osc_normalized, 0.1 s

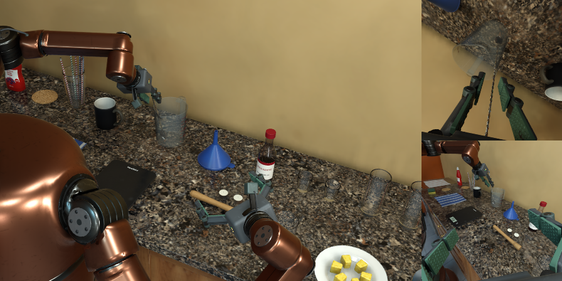R 279 -444 297, 68 67 -29, 73 -61 31, 138. L 699 -2 186, 65 -2 -76, -22 95 -21, 32. Camera -627 -764 1166, 74 30 -60, 41 -91 6

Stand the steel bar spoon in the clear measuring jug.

[0.000, 0.000, 0.000, 0.000, 0.000, 0.000, -1.00, -0.090, 0.003, 0.066, 0.000, 0.000, 0.000, 0.20]
